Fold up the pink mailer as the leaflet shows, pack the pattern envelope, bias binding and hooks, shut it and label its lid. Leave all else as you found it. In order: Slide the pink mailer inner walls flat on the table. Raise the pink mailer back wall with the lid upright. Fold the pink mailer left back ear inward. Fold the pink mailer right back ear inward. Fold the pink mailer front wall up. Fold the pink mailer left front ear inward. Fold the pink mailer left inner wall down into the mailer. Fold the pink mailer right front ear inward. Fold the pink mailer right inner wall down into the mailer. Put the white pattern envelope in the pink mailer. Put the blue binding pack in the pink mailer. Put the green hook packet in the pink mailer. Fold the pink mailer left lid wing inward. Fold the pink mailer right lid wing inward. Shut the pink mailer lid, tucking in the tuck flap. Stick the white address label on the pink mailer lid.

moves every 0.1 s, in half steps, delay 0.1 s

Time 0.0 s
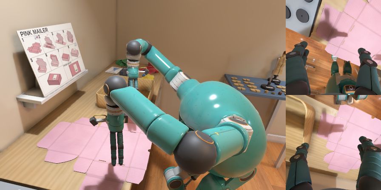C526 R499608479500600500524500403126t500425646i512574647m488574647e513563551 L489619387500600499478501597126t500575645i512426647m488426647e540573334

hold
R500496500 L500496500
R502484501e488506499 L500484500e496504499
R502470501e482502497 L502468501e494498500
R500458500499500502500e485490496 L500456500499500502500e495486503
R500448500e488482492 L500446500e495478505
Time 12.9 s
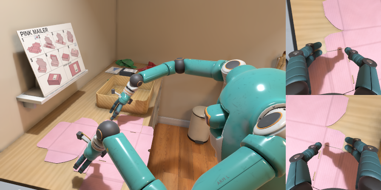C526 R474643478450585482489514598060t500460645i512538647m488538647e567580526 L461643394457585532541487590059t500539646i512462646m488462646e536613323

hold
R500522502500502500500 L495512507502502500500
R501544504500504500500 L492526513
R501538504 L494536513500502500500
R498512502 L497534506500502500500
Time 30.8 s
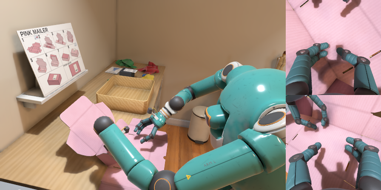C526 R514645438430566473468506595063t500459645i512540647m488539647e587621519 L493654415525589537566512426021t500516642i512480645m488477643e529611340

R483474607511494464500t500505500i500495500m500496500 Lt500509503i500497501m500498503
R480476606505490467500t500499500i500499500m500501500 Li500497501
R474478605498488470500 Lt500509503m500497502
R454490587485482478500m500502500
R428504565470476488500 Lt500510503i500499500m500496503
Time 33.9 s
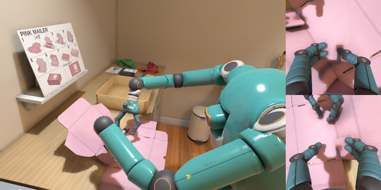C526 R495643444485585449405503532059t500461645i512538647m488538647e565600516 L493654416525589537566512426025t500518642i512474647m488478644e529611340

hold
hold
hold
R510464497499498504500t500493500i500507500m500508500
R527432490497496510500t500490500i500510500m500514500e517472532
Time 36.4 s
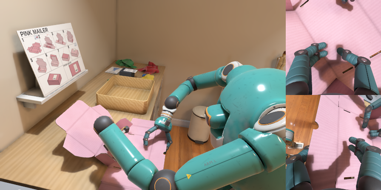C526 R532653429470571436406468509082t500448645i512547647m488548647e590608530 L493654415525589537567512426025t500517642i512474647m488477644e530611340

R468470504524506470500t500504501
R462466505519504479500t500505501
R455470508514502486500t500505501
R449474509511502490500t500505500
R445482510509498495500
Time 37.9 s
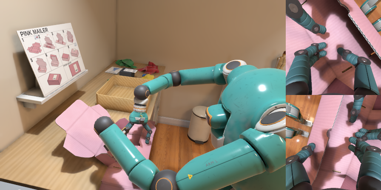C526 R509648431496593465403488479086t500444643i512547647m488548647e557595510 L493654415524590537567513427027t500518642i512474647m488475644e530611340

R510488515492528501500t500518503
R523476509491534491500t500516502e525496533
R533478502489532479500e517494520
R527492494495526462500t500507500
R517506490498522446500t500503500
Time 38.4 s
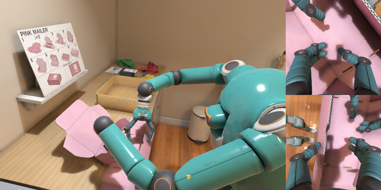C526 R514644433498592460400499502071t500459647i512547647m488548647e561595515 L493654415525589537567512426027t500519642i512474647m488476644e530611340

R510510488501520437500t500499500
R511512490502516441500t500497500
R505518495501510462500t500496499
R502526500500504484500t500495499
R501530504499500496500t500495499
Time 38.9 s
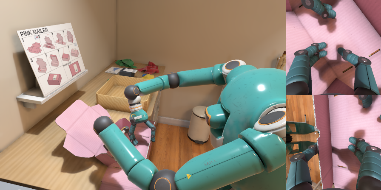C526 R519646430534584458412544517073t500458646i512548647m488548647e554597505 L493654415525589537567512426027t500519642i512474647m488476644e530611340

R501530504500500498500t500496499
R503530504501500496500t500497500
Rt500498500m500505502
Rm500507502
Rm500509502
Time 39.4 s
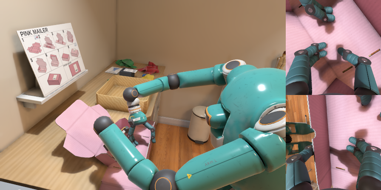C526 R518648431534584458412544517077t500451645i512548647m488542645e555598504 L493654415525589537567512426027t500519642i512474647m488476644e530611340

Rm500510502 L505524493
R508526503t500501500m500512503 L507488493t500511503i500497500m500495502
R508528503m500513503 L509442491t500516503i500492500m500491502
R512530502502500502500m500515503 L511404490500490498500t500515502i500489500m500490501
R518532501501500510500t500502500m500518502 L515398480504478497500i500491500m500491501
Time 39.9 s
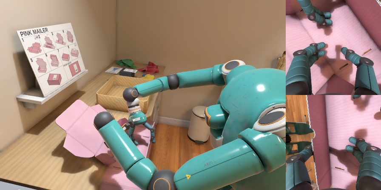C526 R517649431533585459411542517077t500450645i512548647m488540645e555598504 L494646414525590536568510427044t500531645i512470647m488469646e529610339

R516532502501500504500m500520502 L528432452506460497500i500494500m500494500
Rm500521502 L536462426508444497500
R508530503501500492500m500521501 L540482414511434494500
Rt500501501m500523501 L540484414511430494500
Rm500524500 L543488415512432496500
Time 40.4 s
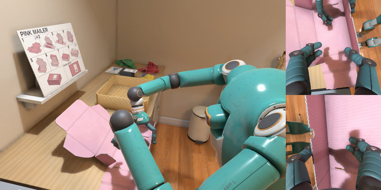C526 R519649431526588460408535518076t500451645i512548647m488542646e556598507 L503632398507586550593513466059t500538646i512462647m488462647e537612318

Rm500525500 L545492417510438497500e595528412
Rt500501500m500526499 L556512422508456497500e601528425
Rm500527499 L558538435504474497500
Rm500529499 L525570464502488498500
Rm500529498 L485588492500492498500
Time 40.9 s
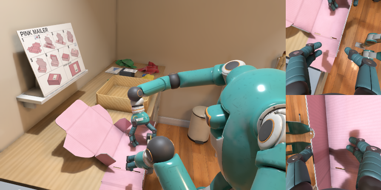C526 R519649431526588460408535518076t500451646i512548647m488543646e556598507 L516635378485583554599512508059t500538646i512462647m488462647e563620295

R506532503m500529498 L454562504498482498500
Rm500530497 L442520504496466499500
L445498512496452501500
Rm500531497 L455496523494444499500
Rt500499500m500532497 L467496535491442495500t500499499
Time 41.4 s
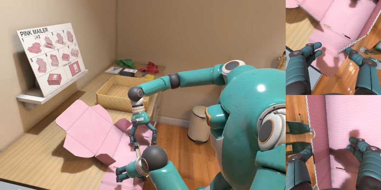C526 R519649430526588460408535518077t500452646i512548647m488544646e556598507 L504644379471584546593512536061t500540646i512462647m488462647e566625299

Rm500532496 L478498542491442491500e455524581
L492500544490442487500
Rm500533496 L504502546489444481500e447506582
Rm500533495 L521504550493450479500e445490566
Rm500534495 L534506552495454480500e451484555
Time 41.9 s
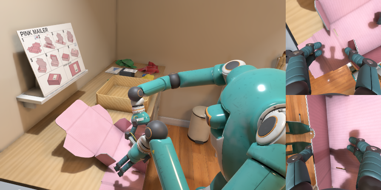C526 R519649430526588460408535518078t500451646i512548647m488544646e556598507 L502643389464591521564508576059t500538645i512462647m488462647e554630319

L549508544498460482500e465486541
Rm500534495 L555508533498466486500e480494533
Rm500534495 L537508517499480492500t500502501e493502519
Rm500534495 L511498505e492496503
Rt500501500m500534495 L491462495502512502500e477474483
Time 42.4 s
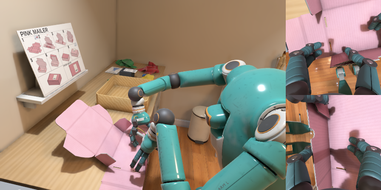C526 R520649430526588460408535518079t500450646i512548647m488545646e556598507 L513644397470595510541504591060t500539645i512462647m488462647e546627329

L482428486505530509500e471460466
Rt500502499 L475440463510548517500
L474472441511560521500
L472492431512566525500t500499500
Rt500501500 L477502435514564530500
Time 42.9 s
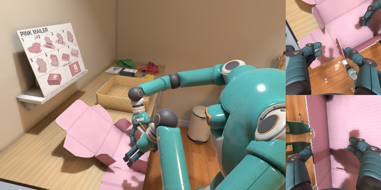C526 R519649430526588460408535518078t500451645i512548647m488545646e556598507 L509632389465589529571506570061t500540646i512462647m488462647e545620314

Rm500535495 L489518433517558536500
L503532433518548542500
L515542437521528546500
L525548446522506545500
Rt500500501 L531554449524494543500
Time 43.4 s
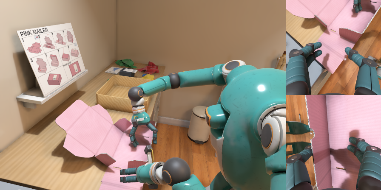C526 R519649430526588460408535518078t500451645i512548647m488545646e556598507 L509638372453567558588527540060t500539646i512462647m488462647e579617285

Rm500535494 L534562453521478546500
L533568459515460550500
L531566473508450545500e687574639
L524560486503448538500e651562669
L514542496502462526500e594538636
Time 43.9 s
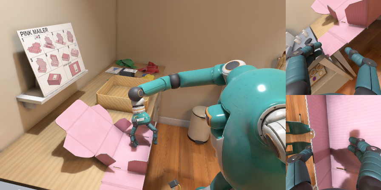C526 R520649430526588460408535518079t500451646i512548647m488546645e556598507 L517653361416532544554552566060t500539646i512462647m488462647e629629299

Rm500534495 L504520501502482512500
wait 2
Rm500534495
Rt500501499
Rm500533495
hold
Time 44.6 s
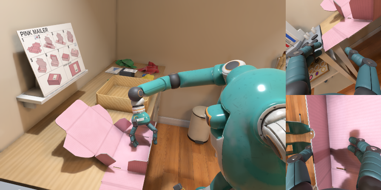C526 R520649430526588460408535518079t500451646i512548647m488546645e556598507 L519657360409524533541555573060t500539646i512462647m488462647e641634317

Rm500533496
hold
Rm500533496
Rt500500501
L492500501
L474500504
Rm500532496 L458500506
L450500507
Rm500532497 L450496505502500498500
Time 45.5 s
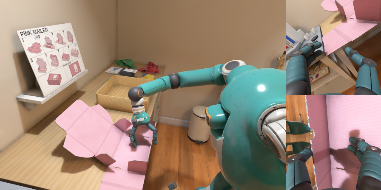C526 R520649430526588460408535518079t500450646i512548647m488545645e556598507 L513656361409524533541555573060t500539646i512462647m488462647e637637317

L458478502509498493500
L464460499514496484500
Rm500531497 L460458500513494474500
Rt500502500 L454464500509492464500t500500499
L455470498505490461500
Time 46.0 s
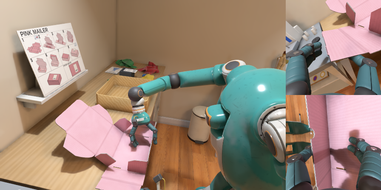C526 R519649430526588460408535518079t500450646i512548647m488545645e556598507 L502649361412534533545543578060t500540646i512462647m488462647e625642318

L459474496502488459500e393522515
L463474497502484457500t500499500e383514516
L466470503500484458500e374508524
Rt500501499 L469464510500482460500e365498533
R501532506499500490500 L474462520500482460500
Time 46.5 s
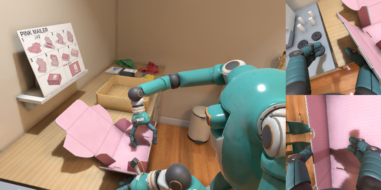C526 R519649430526588460408535518078t500451646i512548647m488545645e556598507 L493641361426563524548523585060t500539645i512462647m488462647e596647322

R497528506497500480500 L484458531501480465500
R495526507496500470500 L491456540502480471500
R497526506495500477500 L497460549503482477500
L499464553503484481500e421470541
Rt500502501 L502472554504484483500e415446469
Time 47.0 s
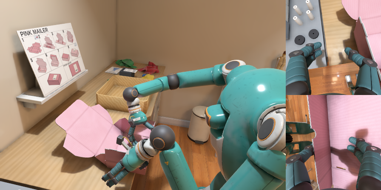C526 R518648431535584458412545517079t500450645i512548647m488545645e554598504 L491630370441580515537510593059t500539645i512462647m488462647e566642336

L501480548504484483500t500501501e404418417
L502486546503484481500e404402421
L504488554503482481500e409400456
L504490560506482487500e428418488
L504496560508486497500e455450508
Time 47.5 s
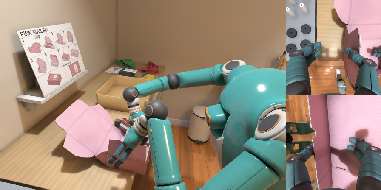C526 R518648431535584458412545517079t500450645i512548647m488545645e554598504 L493624384451587509523503597060t500539646i512462647m488462647e542621324

Rt500503501 L502508556507492507500e481486521
Rt500504501 L500522555506496513500t500501499e497510525
Rt500504500 L497538549504500514500
L494548541502502512500t500504500
Rt500504500 L492542527501500508500t500505500e522530515
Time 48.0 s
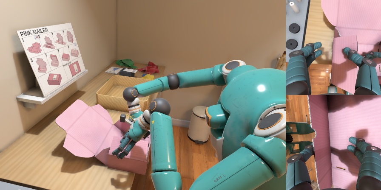C526 R518648431535584458412545517079t500450646i512548647m488545645e554598504 L493629398444582510518500598057t500536645i512462647m488462647e537617328

Rt500504500 L494524515t500505501
Lt500506501
L496504501
hold
hold
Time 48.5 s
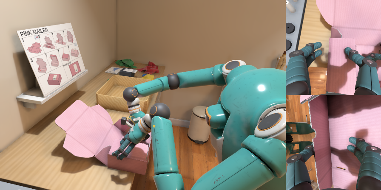C526 R518648431535584458412545517078t500451646i512548647m488545645e554598504 L493632400442581511517500598060t500539646i512462647m488462647e539621330

R501502504
R501472504t500502500i500496500m500510502
R505440503497492496500t500499500i500488500m500492501
R511420505494480501500m500489500e489458508
R493430521491462507500t500498500i500488500m500490500 Lt500501500
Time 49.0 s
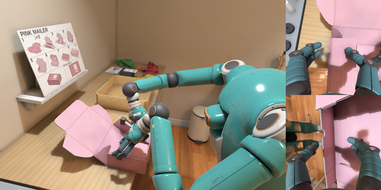C526 R519639431538583459412546513076t500452646i512541647m488550647e553595505 L492632401442581511518500598062t500541646i512462647m488462647e539621330

R469452539490448514500i500489500m500490499
R454470547488438516500t500498500i500495500m500489500
R452478549488434518500i500495500m500488500e474458471 Lt500499500
R454482547486432518500m500488500e474448473
R452484545487432520500t500509500i500494499m500496499e476442473
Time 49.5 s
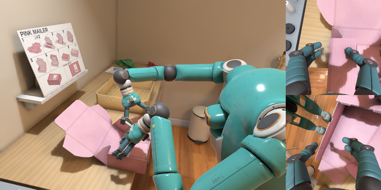C526 R510628442544585472413532463066t500450646i512530647m488536647e548584501 L492632401442581511518500598062t500541646i512462647m488462647e539621330

R448492546487430520500t500526497i500483496m500487497e477456467 Lt500499500
R445496542487430520500t500507500i500500499m500496500e481470462 Lt500498500
R445504540487432520500t500508500i500504501
R442506536487432522500t500504501
R442510536489430520500t500505500 Lt500498500
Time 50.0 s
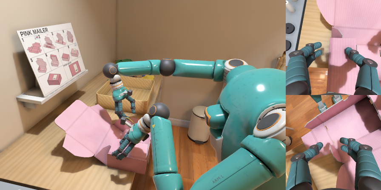C526 R496626454540591487449510415045t500465645i512525646m488528646e542574492 L493632401442581511518500598061t500540646i512462647m488462647e539621330

R446510534489436520500t500505500
R467506521494460513500 Lt500498500
R487506510499484504500
hold
hold
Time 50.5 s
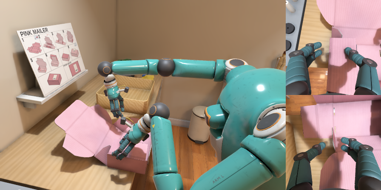C526 R487628460533594494483500401039t500471646i512527647m488528647e539571484 L493632401442581511518500598060t500539646i512462647m488462647e539621330

hold
hold
R502500500
hold
R502502500
hold
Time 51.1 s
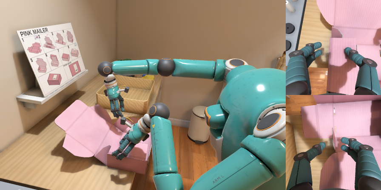C526 R487628460533594495483500401039t500471646i512527647m488528647e539571484 L493632401442581511518500598060t500539646i512462647m488462647e539621330

hold
Lt500498499
R502510500t500505500i500495500m500495500
R506528501499500496500
R510542501499500492500t500505500i500495500m500495500
R512546496497500492500t500505500i500495500m500495500 Lt500501500
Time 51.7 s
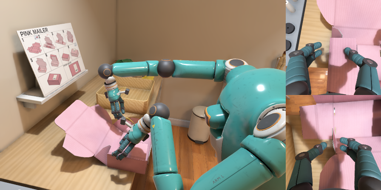C526 R488632460535594494483500402031t500475646i512524647m488524647e540573484 L493632401442581511518500598058t500538645i512462647m488462647e539621330

R511542494497500494500t500503499i500497499m500498499 Lt500501501
R513542492499500494500t500511496i500491497m500491497
R511534492499500496500t500505500i500495500m500495500 Lt500501501
Rt500502501i500497501m500497501
R502504500t500500502i500498502m500498502
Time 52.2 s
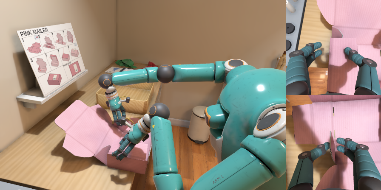C526 R491642458539592493483500401015t500484644i512516646m488517646e540579481 L493633400442581511518500598059t500538645i512462647m488462647e539621330

R500500500t500503501i500496501m500496501 Lt500501500
Rt500504500i500495500m500495500
Rt500505500i500494500m500494500 Lt500502500
Rt500505500i500494500m500494500
Rt500505500i500494500m500495500
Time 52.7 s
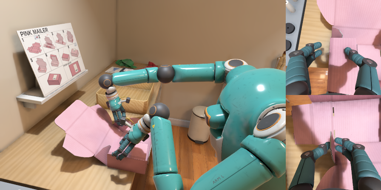C526 R491642458539592493483500402006t500487645i512511647m488511647e540580482 L493632400442581511518500598059t500538645i512462647m488462647e539621330

Rt500505500i500494500m500494500
Rt500501499i500498499m500497499
Rt500510495i500492496m500492496
Rt500520489i500485492m500485492 Lt500502501
Rt500526484i500480489m500480489
Rt500525485
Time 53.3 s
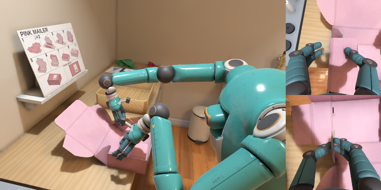C526 R491642458539592493483500402000t500491645i512506646m488507646e540580482 L493633400442581511518500598060t500539645i512462647m488462647e539621330

R504500497505502505500i500480489
R511500490512508514500e511494549 Lt500502500
R516502486517512522500
R520504483520514529500
R522506483521516533500 L500502500500500500500
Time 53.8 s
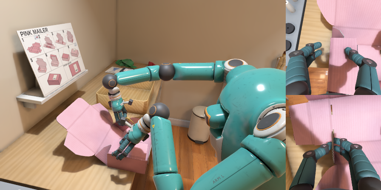C526 R493642457530595498477505403000t500492644i512506646m488506646e542579490 L493632401442581511518500598060t500540646i512462647m488462647e539621330

R522508483519518536500
R520508483517520538500 Lt500501499
R520510483515520538500
R520512483515520538500
R518514483513522537500 Lt500501500
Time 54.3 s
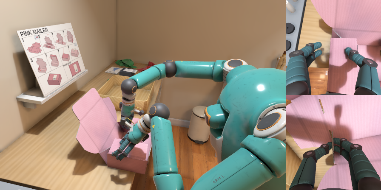C526 R498644453498599513458511410000t500492644i512506646m488506646e547578502 L493632401442581511518500598061t500540645i512462647m488462647e539621330

R514514484511522537500 Lt500500501
R512516486511522539500
R512518488509522537500
R507524493505514523500e497514490
R502526498
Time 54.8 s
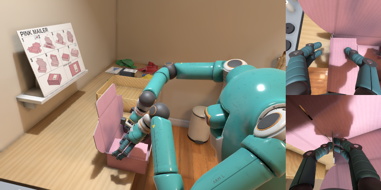C526 R501647450469591527438502422000t500492644i512506646m488506646e548582502 L493632401442581511518500598060t500539646i512462647m488462647e539621330

R498520500
hold
Ri500478489m500483492
hold
L498504502t500496500i500504500m500504500
